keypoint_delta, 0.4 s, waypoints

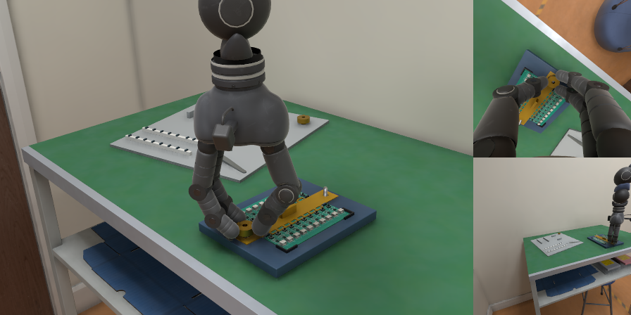R -7 364 614, 0 100 0, -95 0 31, 12, tips 0 -19 177, 15 16 178, -15 16 177. Camera 1189, -2 41 91, 100 5 0

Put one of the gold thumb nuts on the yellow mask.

R498500500478501491520501507t500508497i500494498m500498499
